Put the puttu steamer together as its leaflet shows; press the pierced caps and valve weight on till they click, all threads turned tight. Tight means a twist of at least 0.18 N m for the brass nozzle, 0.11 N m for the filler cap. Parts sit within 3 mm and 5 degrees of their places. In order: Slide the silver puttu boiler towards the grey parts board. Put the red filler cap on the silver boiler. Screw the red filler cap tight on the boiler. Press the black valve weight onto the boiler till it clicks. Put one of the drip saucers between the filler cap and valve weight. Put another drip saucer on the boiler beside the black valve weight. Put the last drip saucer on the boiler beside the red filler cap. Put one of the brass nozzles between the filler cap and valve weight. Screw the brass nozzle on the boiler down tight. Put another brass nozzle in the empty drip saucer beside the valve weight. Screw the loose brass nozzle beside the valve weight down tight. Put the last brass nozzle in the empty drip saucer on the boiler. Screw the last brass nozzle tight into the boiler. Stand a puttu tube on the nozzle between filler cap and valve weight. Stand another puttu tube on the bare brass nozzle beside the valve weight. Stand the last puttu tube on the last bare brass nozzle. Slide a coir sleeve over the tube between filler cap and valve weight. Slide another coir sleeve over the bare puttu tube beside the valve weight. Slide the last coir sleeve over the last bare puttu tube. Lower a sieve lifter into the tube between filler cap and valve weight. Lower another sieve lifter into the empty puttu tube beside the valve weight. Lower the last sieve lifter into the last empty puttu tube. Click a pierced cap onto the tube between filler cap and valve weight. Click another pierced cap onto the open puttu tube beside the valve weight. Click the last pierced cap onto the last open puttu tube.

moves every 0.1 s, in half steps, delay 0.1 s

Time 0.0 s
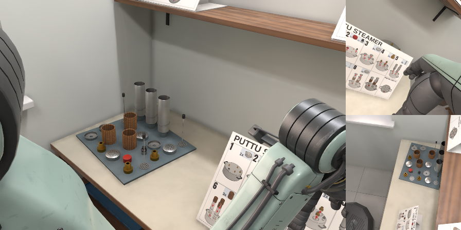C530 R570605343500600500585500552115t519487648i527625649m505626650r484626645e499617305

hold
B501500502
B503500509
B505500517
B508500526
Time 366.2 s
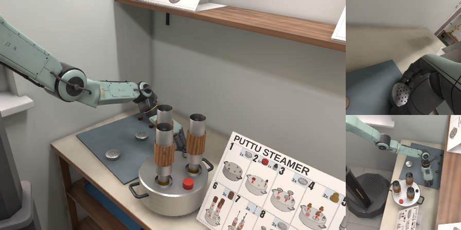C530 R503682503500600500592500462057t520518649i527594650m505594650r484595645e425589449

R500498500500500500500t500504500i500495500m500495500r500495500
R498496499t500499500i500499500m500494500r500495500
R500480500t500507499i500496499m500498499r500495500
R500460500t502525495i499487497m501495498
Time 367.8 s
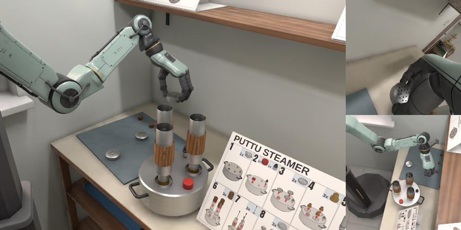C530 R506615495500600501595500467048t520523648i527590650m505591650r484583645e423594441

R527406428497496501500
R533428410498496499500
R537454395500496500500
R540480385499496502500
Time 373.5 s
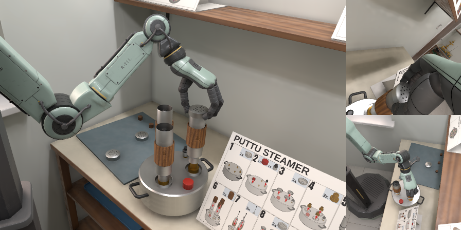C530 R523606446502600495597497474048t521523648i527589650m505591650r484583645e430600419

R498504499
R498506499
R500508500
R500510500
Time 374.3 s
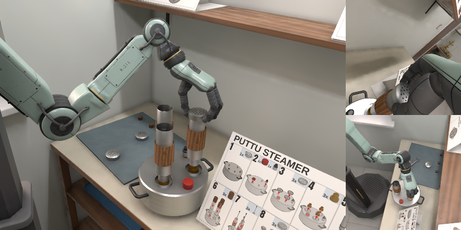C530 R523609446502600495597497474048t521523648i527589650m505591650r484583645e429601419

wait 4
R497506501
R497514501
R500520500
R500518500
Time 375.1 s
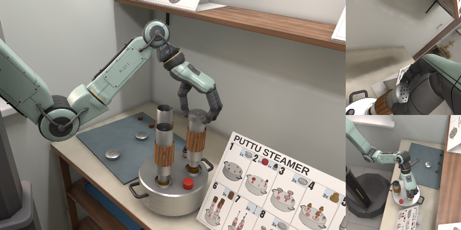C530 R523610446502600495597496474048t521523648i527589650m505591650r484583645e428602418

R498510499
hold
hold
hold
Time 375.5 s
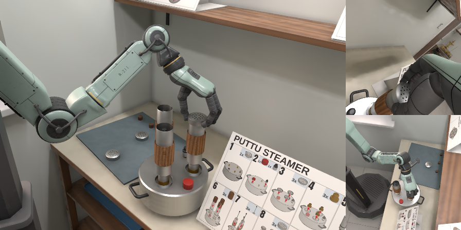C530 R523613446502600495597496474048t521523648i527589650m505591650r484583645e427602418

Rt501522496i500487498m500492498
R500498500500498500500t501500500i500499500m500499500
R500498500500500500500t500499500i500501500m500501500r500501500
hold
Rt500501500i500501500m500501500r500502500
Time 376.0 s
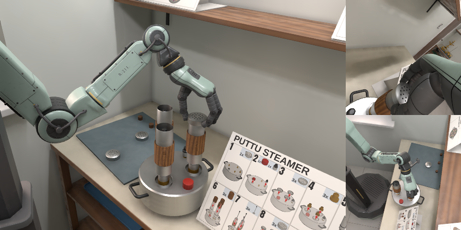C530 R523613446502600495597496474052t521520649i527591650m505592650r484583645e427602418

R500498500500498500500t500500499i500501500m500501500r500502500
R500486500t500496500i500505500m500505500r500506500
R498468499t499491500i500509500m500509499r500512500
R495448504t499490500i500511500m500509499r500515500
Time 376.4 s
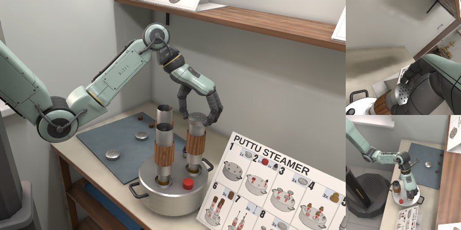C530 R523611446502600495597496475057t521519648i527594650m505596651r484588645e427602418

R492440514t499494500i500506500m500505499
R471460546t499498500i500501500m501500500
R451488578502500501500t500501500i500498500m500498500
R439520594
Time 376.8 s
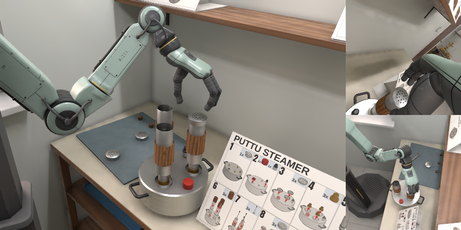C530 R518601453503600495597496475072t520511648i527602650m505602650r484601645e431599423

R439542594
R440554593502500501500
R441556591
R442556589503498502500
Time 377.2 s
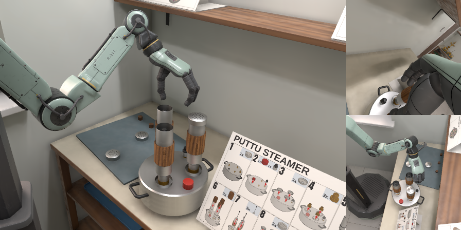C530 R505610474503600496597497475070t520512648i527600650m505601650r484601645e422601429

R444556590
R443554592503500502500
R441554591
R441556591
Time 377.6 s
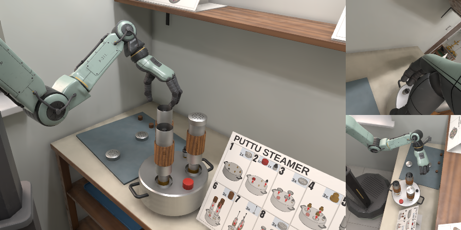C530 R492623494501600497597498475069t520512648i527600650m505601650r484601645e415601435

R442556589503498502500
R443558587
R446564587
R452576576503500502500
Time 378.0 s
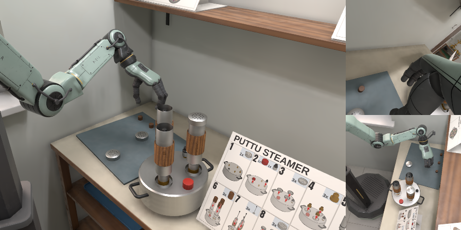C530 R479636514501600498597499475069t520512648i527600650m505600650r484601645e410599443

R460588562
R475604539
R490610517
R498600503
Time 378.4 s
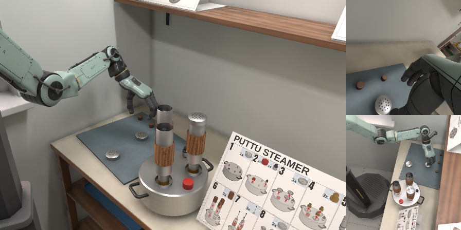C530 R472657526500600498597500475069t520512648i527600650m505600650r484601645e407595451

R501580498
R502548497
hold
R500498500503500499500
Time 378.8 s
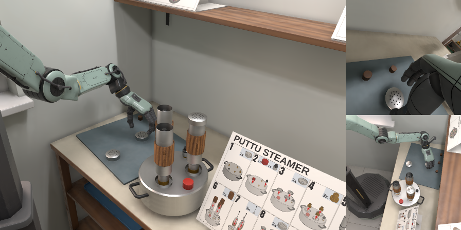C530 R471672526500600499597500475069t520512648i527600650m505600650r484601645e408593453

hold
R501500498
hold
hold
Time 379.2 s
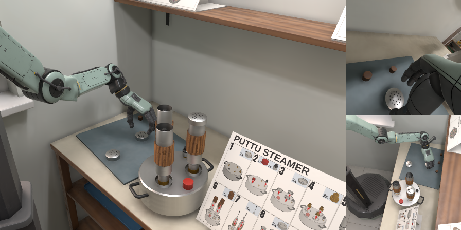C530 R471672526500600500597500475069t520512648i527600650m505600650r484601645e408593452

R502500501
hold
hold
R500500500
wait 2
R501526498
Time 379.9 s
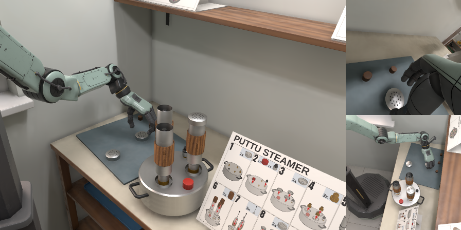C530 R472672526500600500597500475069t520512648i527600650m505600650r484601645e408593453

R501548498
R500546500500498500500
R499532502
R500514500
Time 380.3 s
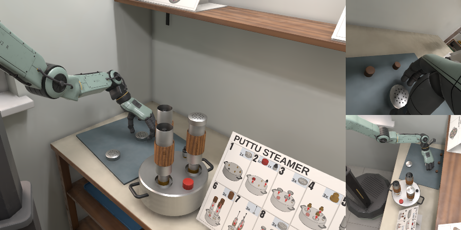C530 R472680526500600500597500476069t520512648i527600650m505600650r484601645e410590456

hold
hold
hold
R500502500
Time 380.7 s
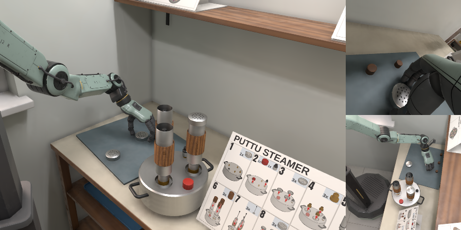C530 R472681526500600500597500476069t520512648i527600650m505600650r484601645e410589457

hold
R497498501
hold
hold
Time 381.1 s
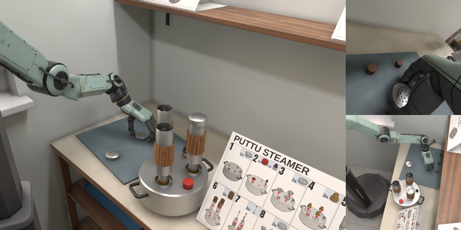C530 R472681526500600500597500476069t520512648i527600650m505600650r484601645e410590457

hold
Rt500502500i500498500m500498500r500498500
R500500500500498500500t499506500i500495500m500495500r500495500
Ri500495500
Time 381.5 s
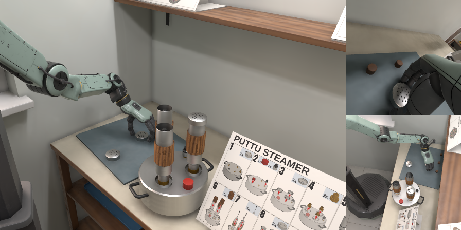C530 R472681526500600500597500476068t520513648i527599650m505600650r484600645e410590457

R501500498500502500500t500505500i500495500m500495500r500495500
Rt500504500i500495500m500495500r500495500
R500500500500498500500t500504500i500495500m500495500r500495500
R500500500500498500500i500495500m500495500r500495500
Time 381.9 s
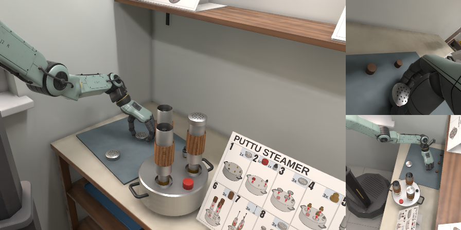C530 R472681526500600500597500476055t519519648i527593650m505593650r484593645e410590457

R500498500500502500500t500499500i500501500m500495500r500495500
R500480500t501507500i500496500m500499500r500496500
R501462498500498500500t502525496i500487498m500495499
R503450490500494500500t503541489i500478495m501491497
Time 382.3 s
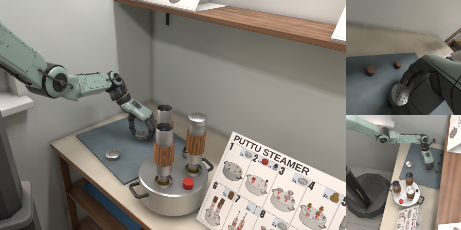C530 R472680526500600500597500476053t519518648i527591650m505590650r484588645e410590456

R504444484500494500500t504543487i499476494m501488496
R506442481500494500500t504543486i499473493m501484496r499499500
R510440474500490500500i499472493r499497500
R513436466500488500500
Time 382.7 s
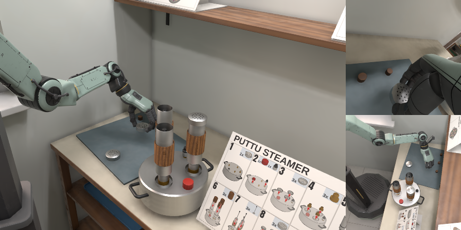C530 R473668523500600500598500480049t519523648i527591650m505591650r484587645e407597447

R514434460500488500500
R519430451498486499500
R522424441497484501500
R526420434499482502500
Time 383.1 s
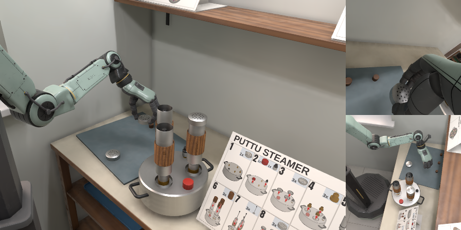C530 R477651512501600500600499492049t519523648i528591650m505591650r483584645e405604436

R529414429499478502500
R530410423497476501500
R530406420498476499500
R530406420500476500500
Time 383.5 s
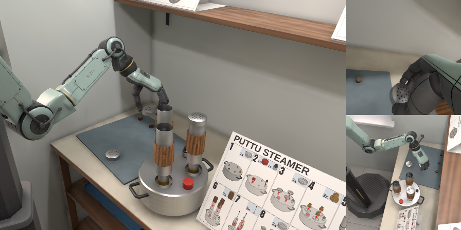C530 R483631496500600500600500509049t519523648i528591650m505591650r483584645e406607426

R531406421499476502500
R532408419497478501500
R532408419497478501500
R532410419499480502500
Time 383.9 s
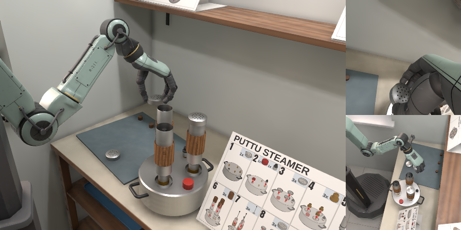C530 R489611479500600500596500526049t519523648i528591650m505591650r483584645e411608421

R535416414500482500500
R533442418500484500500
R522498441497488501500
R512538468497494501500
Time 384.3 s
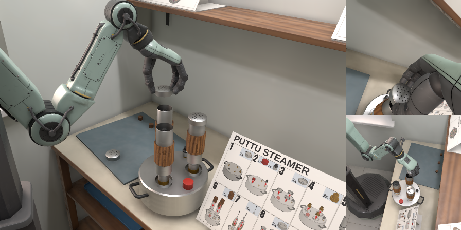C530 R496596461501600501592499539049t519523648i528591650m505591650r483584645e422605417

R504534489
R500510500500500500500
R499500502
hold
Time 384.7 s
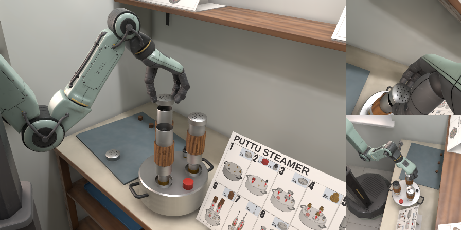C530 R497602459500600500591500541049t519523648i528591650m505591650r483584645e419607414

R501502498
R499508497504500500500
R497514498507500500500
R498518499
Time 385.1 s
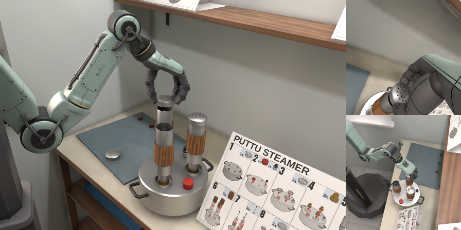C530 R497603458500600502591499541049t519523648i528591650m505591650r483584645e419607413

R500520500
R500520500
R500518500
R500516500
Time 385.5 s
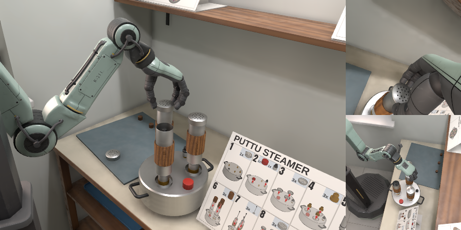C530 R497608458500600503591499541049t519523648i528591650m505591650r483584645e415609411

R500514500
R498518499
R498520499
R500522500
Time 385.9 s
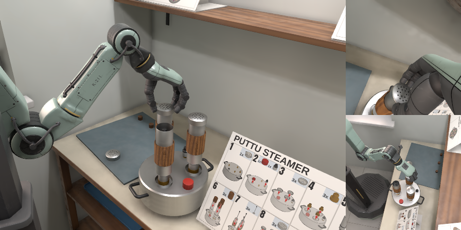C530 R497610458501600504591498541049t519524648i528591650m505591650r483584645e413610410

R500528500
R500530500
R500528500
R500526500
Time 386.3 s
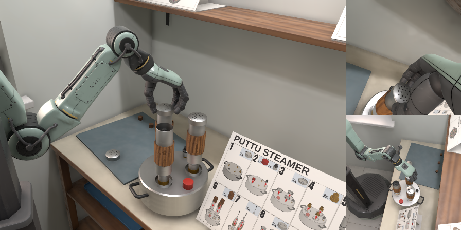C530 R497612458502600504591497541048t520524648i528590650m505591650r483584645e412610409

hold
hold
R500516500
R500508500
R500498500
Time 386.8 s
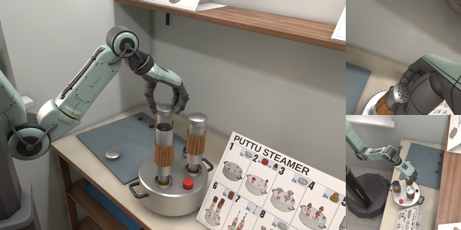C530 R497611459502600504591497540048t521524648i528590650m505591650r483584645e412610409

R498490499
R498490499
hold
hold
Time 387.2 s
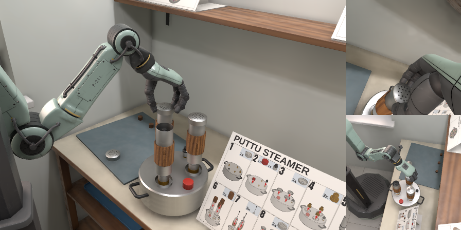C530 R497610459501600504591498541048t520523649i528590650m505591650r483584645e413610410

hold
hold
R500502500499498502500t502533491i499480496m500488497
R498506499t501511498i500493499m500496499
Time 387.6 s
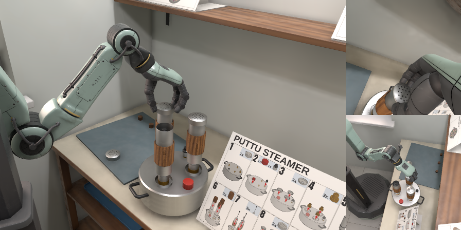C530 R497610459501600504591498541048t520523649i528590650m505591650r483584645e413610410

R498506499t500499500i500501500m500501500
R498502499499502502500r500501500
R498500499499500502500i500501500m500501500r500502500
R500498500t500500499m500501500
